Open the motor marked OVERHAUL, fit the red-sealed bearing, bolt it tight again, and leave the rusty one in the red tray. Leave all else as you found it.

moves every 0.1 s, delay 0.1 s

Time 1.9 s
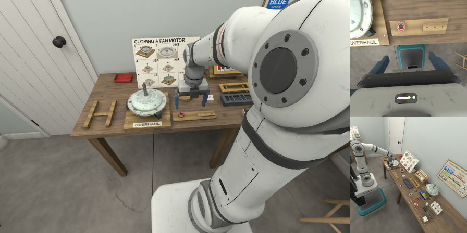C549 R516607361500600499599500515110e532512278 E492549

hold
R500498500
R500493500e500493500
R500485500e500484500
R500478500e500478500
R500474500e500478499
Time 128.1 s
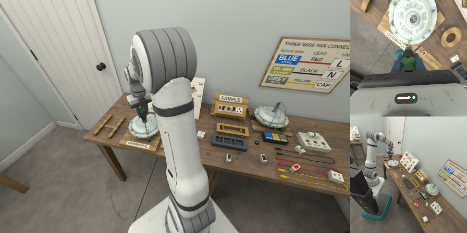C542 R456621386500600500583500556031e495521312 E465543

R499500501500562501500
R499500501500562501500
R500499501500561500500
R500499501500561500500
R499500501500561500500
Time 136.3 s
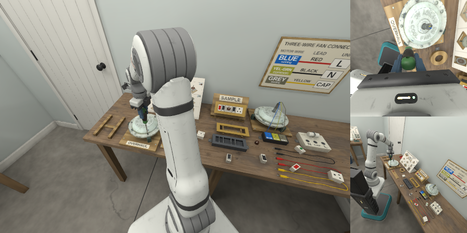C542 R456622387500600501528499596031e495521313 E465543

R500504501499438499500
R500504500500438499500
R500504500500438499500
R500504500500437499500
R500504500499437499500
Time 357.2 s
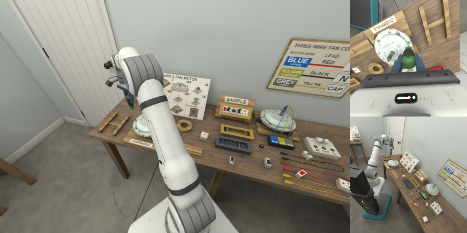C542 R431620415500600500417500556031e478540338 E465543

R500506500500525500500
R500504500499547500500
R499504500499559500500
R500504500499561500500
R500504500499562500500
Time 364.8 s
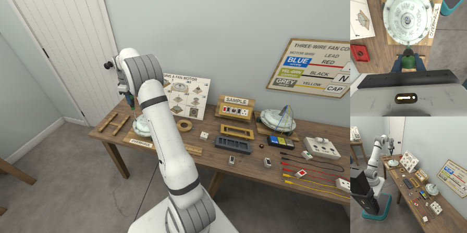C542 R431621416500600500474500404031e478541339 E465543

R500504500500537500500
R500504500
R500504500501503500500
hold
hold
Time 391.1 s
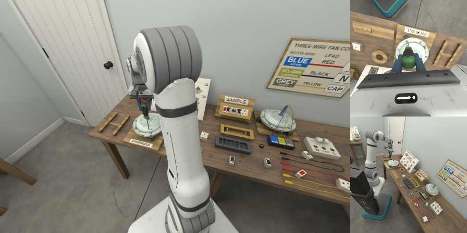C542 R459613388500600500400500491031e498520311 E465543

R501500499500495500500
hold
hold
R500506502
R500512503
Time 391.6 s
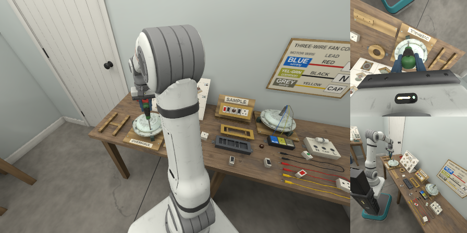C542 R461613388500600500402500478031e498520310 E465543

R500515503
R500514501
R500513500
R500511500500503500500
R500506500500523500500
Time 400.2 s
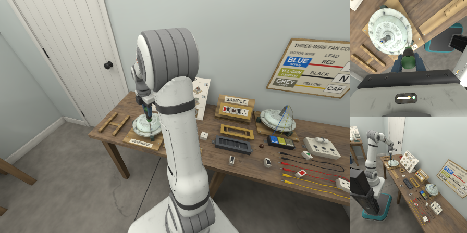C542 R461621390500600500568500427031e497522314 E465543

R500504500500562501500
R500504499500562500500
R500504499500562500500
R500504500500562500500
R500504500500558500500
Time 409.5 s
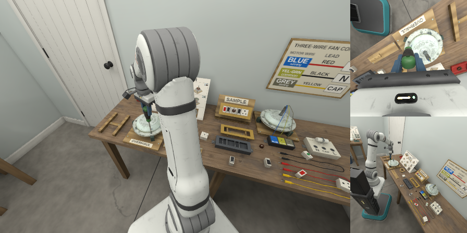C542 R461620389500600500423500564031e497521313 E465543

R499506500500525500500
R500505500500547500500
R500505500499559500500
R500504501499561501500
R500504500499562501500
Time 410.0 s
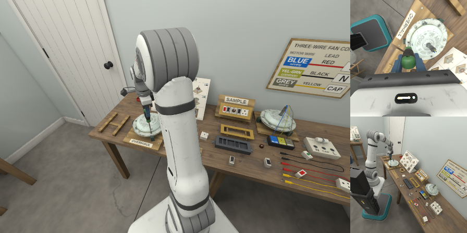C542 R460622389500600501470499595031e497521314 E465543

R499504500499562501500
R499504501499562501500
R500504501499561501500
R500504501499561501500
R500504500500562501500
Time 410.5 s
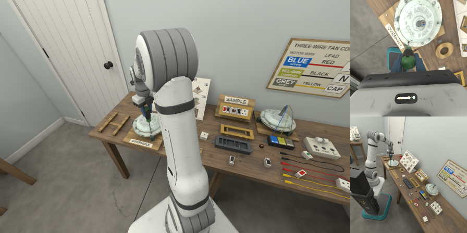C542 R461622390501600500573499569031e496522314 E465543

R500504500500562501500
R501504500500562501500
R501504500500562502500
R500504500500562501500
R500504500500562501500
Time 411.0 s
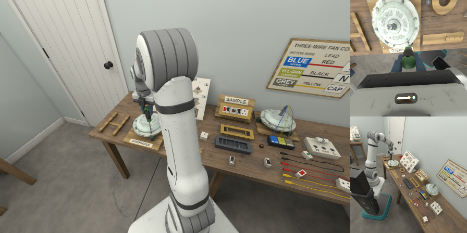C542 R461622390501600500593499464031e496522314 E465543

R500504500500562501500
R500504500500562501500
R500504500500561501500
R500504499500561501500
R500504499501562501500
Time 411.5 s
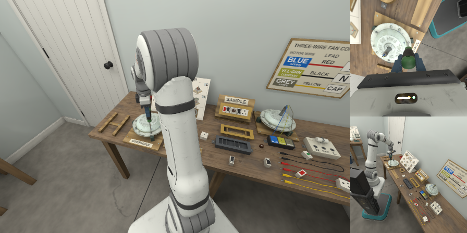C542 R461622390500600499508499400031e496522315 E465543

R500504499500562500500
R499504500500558500500
R500504500500537500500
R500504500500514500500
hold
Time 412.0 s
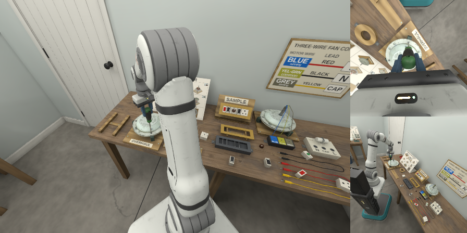C542 R461622389500600500422500438031e497521314 E465543

hold
R500498500
R500494500500496500500
R501493500501475500500
R501496500501453500500
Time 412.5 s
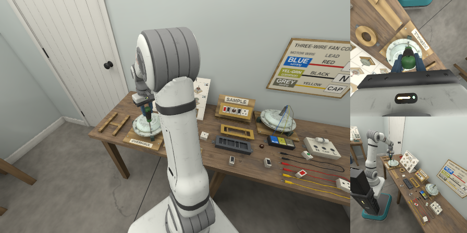C542 R461620389500600500424500435031e497521313 E465543

R500499501500442500500
R500500502500439499500
R500500502500439500500
R500500501500439500500
R500500501500439500500
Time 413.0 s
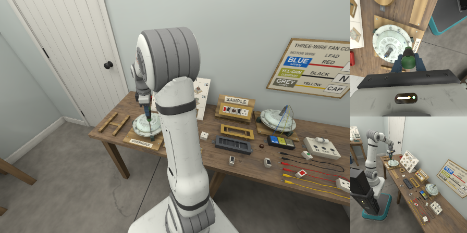C542 R461620390500600500521500402031e497521313 E465543

R499500500501439500500
R499500500501439500500
R499500500500439499500
R499500500500439499500
R499500500500439500500
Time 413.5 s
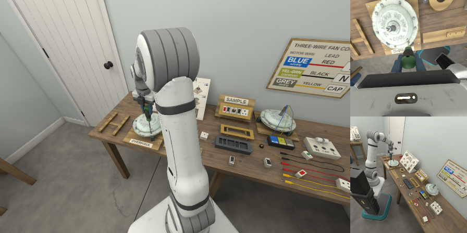C542 R461620390500600500597500476031e497521314 E465543

R500499499500439500500
R500499499500439500500
R499500499501439500500
R499500499501439500500
R500500499501438499500
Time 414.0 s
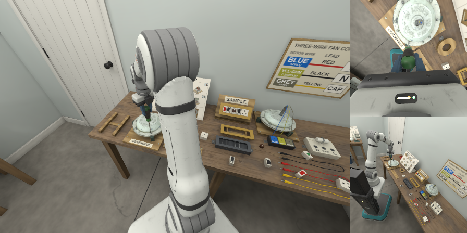C542 R461620390500600500572500570031e497521313 E465543

R500500499500438499500
R500500499500439499500
R500499499500439500500
R500499499500439500500
R501500499501443500500
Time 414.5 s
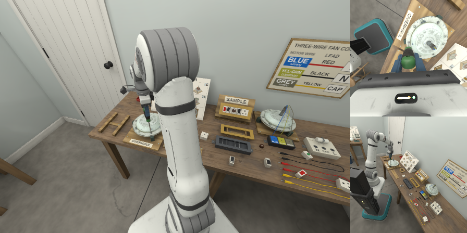C542 R460620389500600500458500591031e497521313 E465543

R501505500501464500500
R501508500500490500500
R500506500499523500500
R499505500499548500500
R499505500499559500500
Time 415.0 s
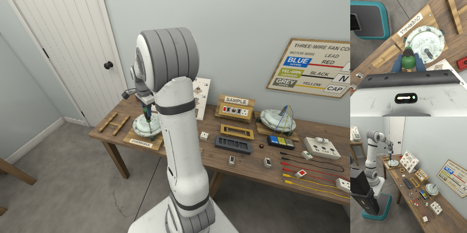C542 R461621389500600501433499574031e497521314 E465543

R499504500499561501500
R500504501499562501500
R500504501499563501500
R500504501499563501500
R500504500499562501500
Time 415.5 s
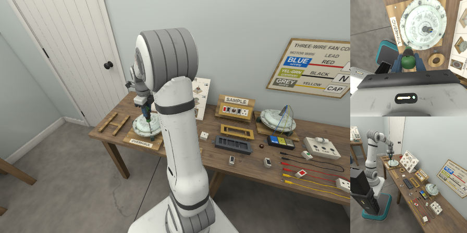C542 R461622390501600501546499589031e496522314 E465543

R500504500500562501500
R500504500500562501500
R500504501500562501500
R500504501499562501500
R500504501500562501500
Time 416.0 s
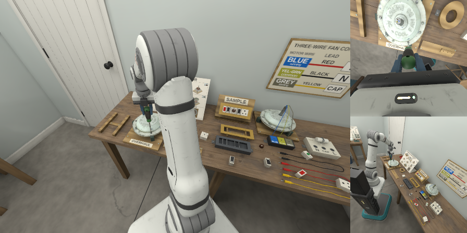C542 R461622390501600500600499497031e496522314 E465543

R501504500500562501500
R501504500501563501500
R501504500500563501500
R500504500500562501500
R500504499500562501500
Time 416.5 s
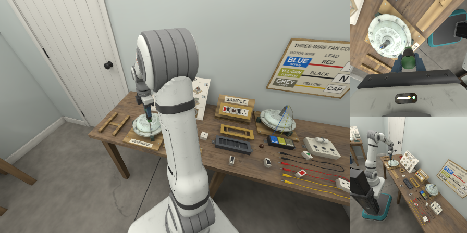C542 R461622390500600499540499409031e496522315 E465543

R500504499501562500500
R500504499500562500500
R500504500500562500500
R500504500500558500500
R500504500500538500500
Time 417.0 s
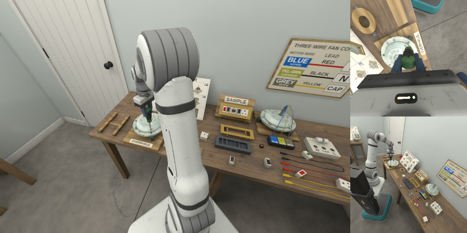C542 R461622389500600500444500417031e497522314 E465543

R500504500
hold
hold
R500498500
R500494500500497500500
R500493500501476500500
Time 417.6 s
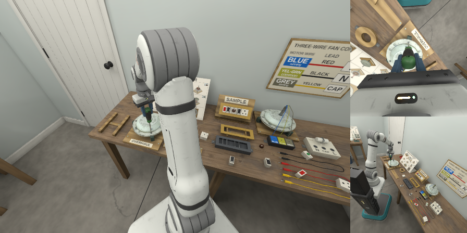C542 R461622389500600500421500439031e497521314 E465543

R501496500501453500500
R501499501500441499500
R500500502500439499500
R500500501500439500500
R500500501500439500500
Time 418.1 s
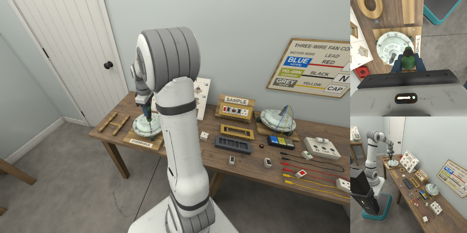C542 R461620389500600500488500401031e497521313 E465543

R500500501500439500500
R499500501500439500500
R499500500500439500500
R499500500500439500500
R499500500501439500500
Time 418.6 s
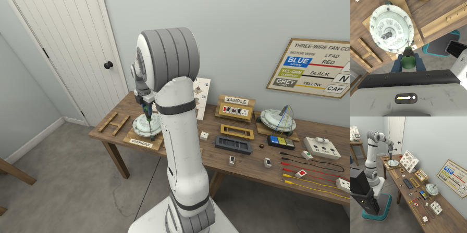C542 R461620390500600500584500446031e497521314 E465543

R499500500501439500500
R499499499500439499500
R499499499500439499500
R499500500500439500500
R500500499501439500500
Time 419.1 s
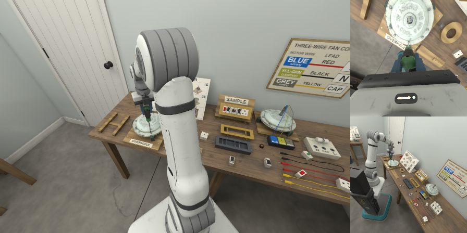C542 R461620390500600500591500542031e497522314 E465543

R500500499501439500500
R500500498500438500500
R500500499500438499500
R501500500501439499500
R500499499501439500500
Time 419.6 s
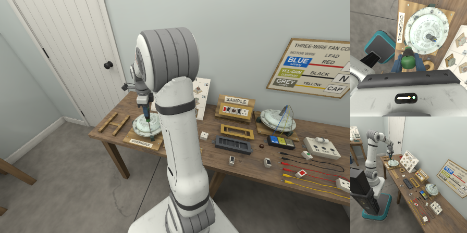C542 R460621389500600500490500599031e497521313 E465543

R501500499500443500500
R501504499500464500500
R500508500500490500500
R500506500500523500500
R500505500500548500500
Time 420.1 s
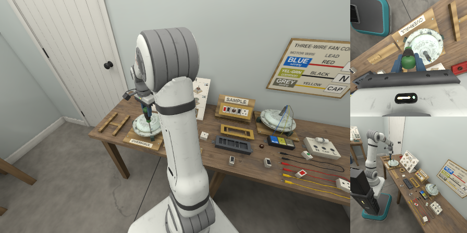C542 R461622389500600500425500566031e497521314 E465543

R500504501499559500500
R499504501499561500500
R500504501499562500500
R500504500499562501500
R500504500499562501500
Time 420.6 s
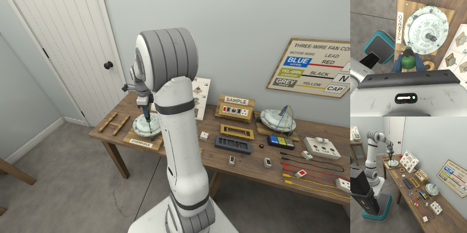C542 R460622390500600501514499599031e496522314 E465543

R500504500499563501500
R500504500499563501500
R500504501499562501500
R500504500499562501500
R500504500499562501500
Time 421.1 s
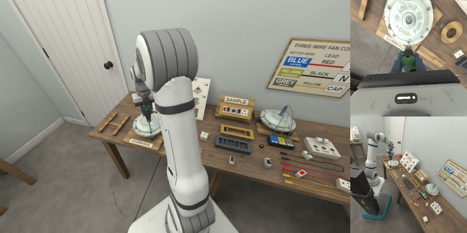C542 R461622390501600501595499530031e496522315 E465543

R500504500500562501500
R500504500500562501500
R500504500500562501500
R501504500500562502500
R500504499501563501500
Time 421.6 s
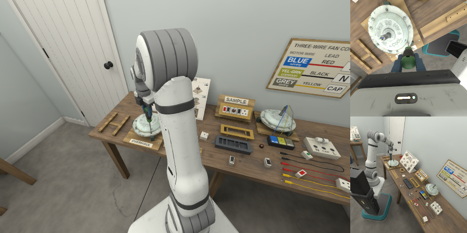C542 R461622390501600500569499427031e496522315 E465543

R500504499501563501500
R499504500500562501500
R500504500500562501500
R499504500500562500500
R499504499501558500500
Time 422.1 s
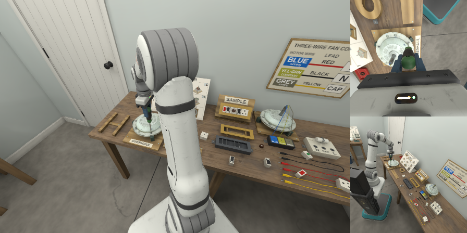C542 R461622389500600499464499407031e497522314 E465543

R500504500500538500500
hold
R500504501500503500500
hold
R500503500
R500498500
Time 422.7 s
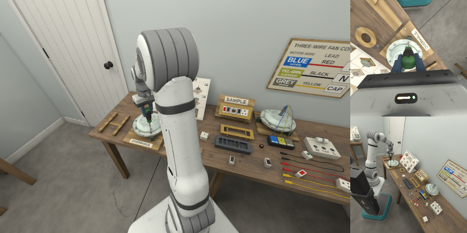C542 R461622389500600499420500439031e497522314 E465543

R500494500501497500500
R501493500501476500500
R501496500500452500500
R500499501500441500500
R500500502500439500500
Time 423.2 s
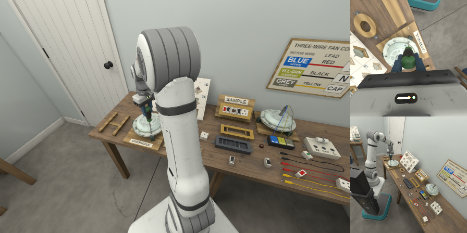C542 R461620389500600500437500422031e497521313 E465543

R500499501500439500500
R500500501501439500500
R500500501501439500500
R500499501500439499500
R499499501500439499500
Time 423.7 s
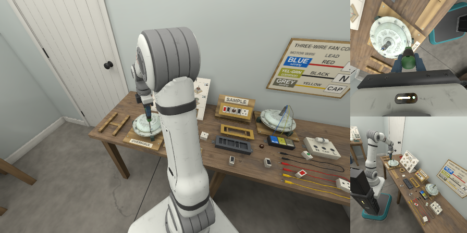C542 R461620390500600500552500415031e497521313 E465543

R498500500500439500500
R499500500500439500500
R500500500500439500500
R499500500501439500500
R499500499501439500500
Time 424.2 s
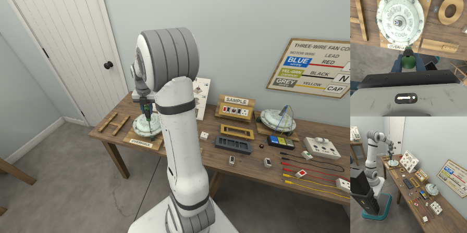C542 R461620390500600500600500510031e497522314 E465543

R499499499501439499500
R500499499500439499500
R500500499500439500500
R500500499500439500500
R500499499501438500500
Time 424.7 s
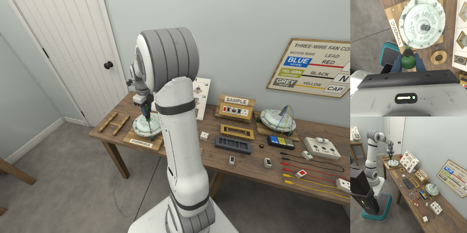C542 R460620390500600500535500594031e497521314 E465543

R500499499501438500500
R501500498501439500500
R501500499500443499500
R500499500500464499500
R500499500500486500500
